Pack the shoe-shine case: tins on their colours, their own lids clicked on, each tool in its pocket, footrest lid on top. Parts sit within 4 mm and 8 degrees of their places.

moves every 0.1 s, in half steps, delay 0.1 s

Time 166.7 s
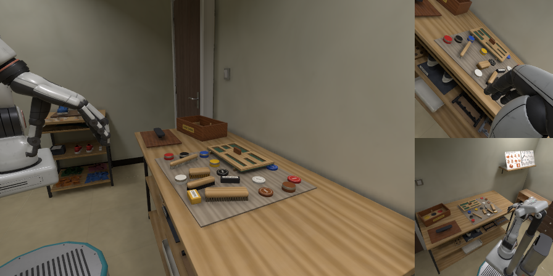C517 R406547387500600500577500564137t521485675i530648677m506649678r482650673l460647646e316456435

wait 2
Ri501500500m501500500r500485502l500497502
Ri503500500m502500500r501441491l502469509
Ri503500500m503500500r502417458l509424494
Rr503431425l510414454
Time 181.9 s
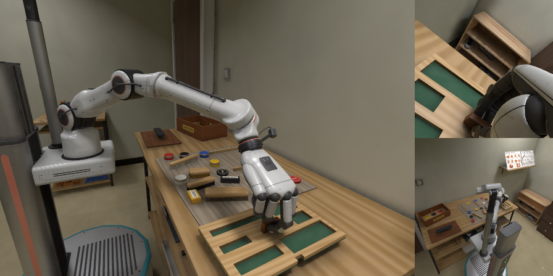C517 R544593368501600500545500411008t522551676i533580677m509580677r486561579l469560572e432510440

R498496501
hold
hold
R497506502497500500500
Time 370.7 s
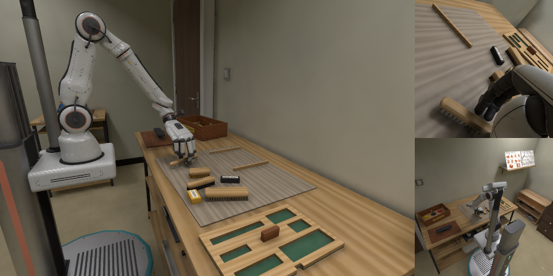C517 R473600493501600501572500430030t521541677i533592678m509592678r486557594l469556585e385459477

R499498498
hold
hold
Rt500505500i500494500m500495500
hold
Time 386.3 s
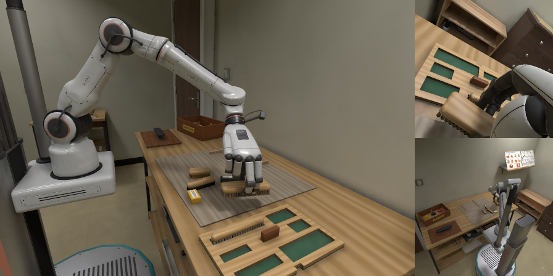C517 R534584401500600500519500402043t521535677i534599678m509599678r486560580l469560572e430474434

R565478424499482498500
R566486425499482498500
R567494422498484497500
R565504424499484496500
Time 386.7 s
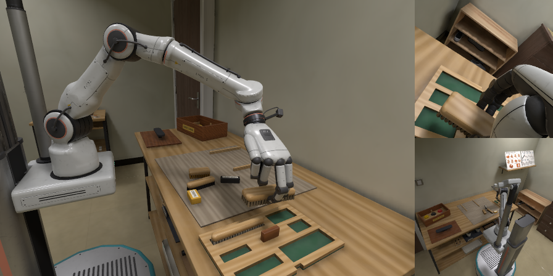C517 R548580385499600501532501405043t521535677i534599678m509599678r486561579l469560572e437480426

R563516428499484496500
R556532435498486497500
R546546448498488497500
R531554464499492496500
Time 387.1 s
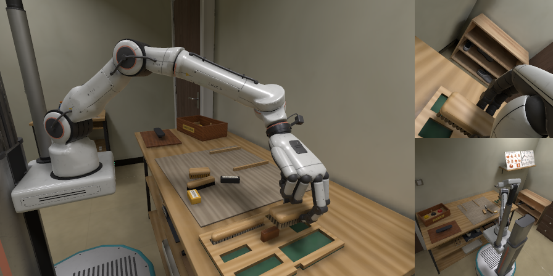C517 R562584369498600500542501409043t521535677i534599678m509599678r486561579l469560572e447492418

R517554480499494496500
R507542492
R502526499
R498512501
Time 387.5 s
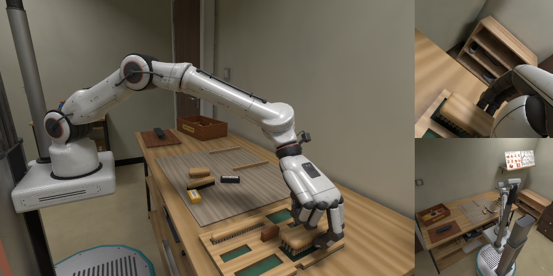C517 R567595363499600500547501412043t521535677i534599678m509599678r486561579l469560572e451500415

hold
hold
hold
hold
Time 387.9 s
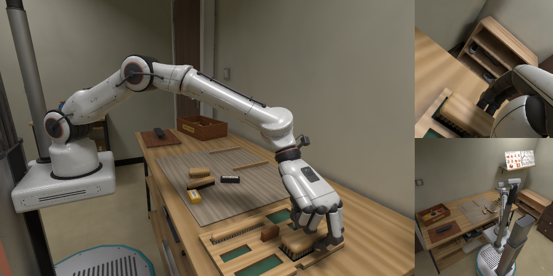C517 R567597363500600500547500412043t521535677i534599678m509599678r486561579l469560572e452501415

hold
R497496502
hold
hold
R498496501
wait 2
R497502502
R498506504502500499500
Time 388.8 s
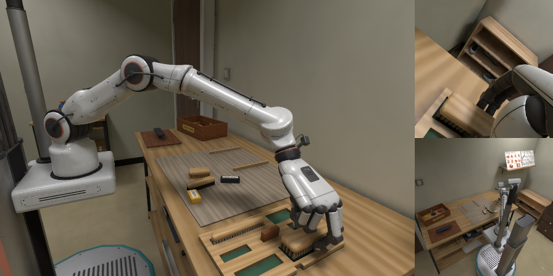C517 R567597363500600500547500412043t521535677i534599678m509599678r486561579l469560572e452501415

R498514501
R497516500
R498512501
hold
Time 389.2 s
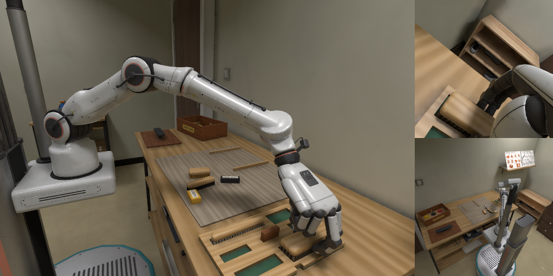C517 R567600363500600501547500412043t521535677i534599678m509599678r486561579l469560572e452502415

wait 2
Rt500509498i500496499m500495498
Rt499500500i500499500m500499500
Rt500499500i500501500m500501500
Rt500499500i500502500m500502500
Rt500499500i500503500m500503500
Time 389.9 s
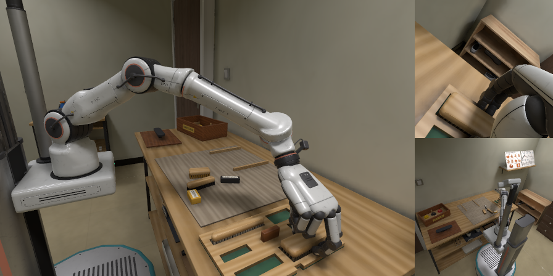C517 R567601364500600501547500412046t521533677i534600678m509599678r486561579l469560572e452502415

Rt500498500i500503500m500503500
Rt500495500i500504500m500505500r500498505l501498504
Ri500502500m500503500l500498504
Rr500497509l501497508
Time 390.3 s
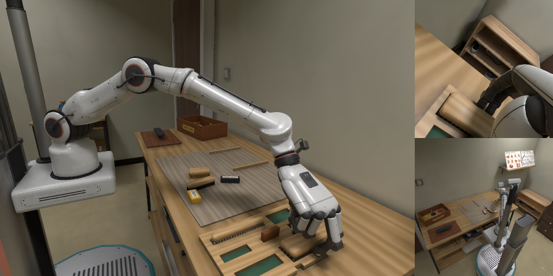C517 R567600364501600501547500412052t521531677i534604678m509604678r486561580l469559573e452502415

Rr500499506l500499505
R497492500r500500505l500500504
R497482500r500500503l501500502
R497472500r500500503l501500502
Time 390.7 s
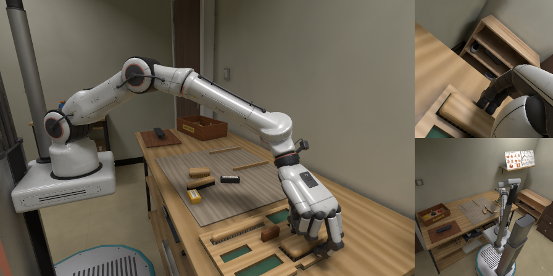C517 R567600364500600501547500412056t521528677i534605678m509605678r486558589l469557580e452502415

R498466501r500500503l501500502
R498472501r500499502l500500502
R497484502r500499502
Rl500499501
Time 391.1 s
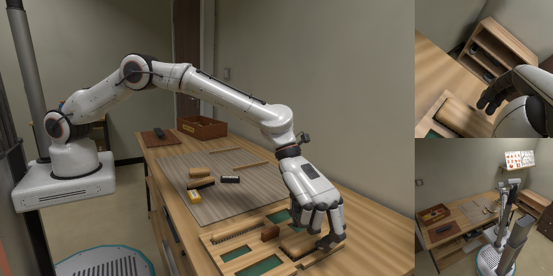C517 R567594364501600501547500412056t521528677i534605678m509605678r486558593l470556583e451500415

Rl501499501
hold
R495492504t501502500m500499500
R490482513t501506499i500498500m500497499r500500498l500500499
R472472533500504500500t500502500i500500501m500499500r499500500l500500501
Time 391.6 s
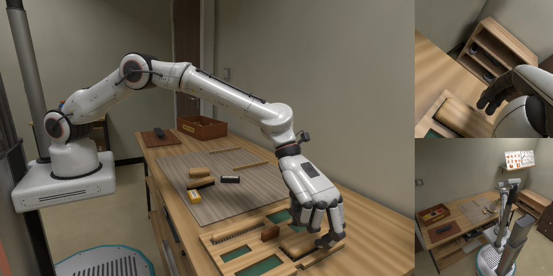C517 R567594364500600501547500412056t521528677i534605678m509605678r486557594l470555584e451499415

R451468562500506500500t500505499i500498500m500497499r500500498l500500499
R434472585500508500500t500498500i500499500m500500501r500500501l500500501
R423478598498508501500
R418484604500510503500m500501500
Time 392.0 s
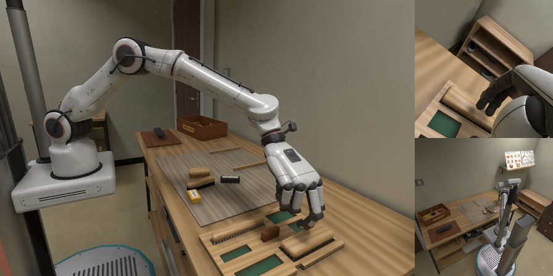C517 R558588376502600501543500410049t521532676i534603678m509602677r486557593l470555584e443487421

R418486607501510502500
R419490606501510502500
R418494604501510504500
R418496604501510504500
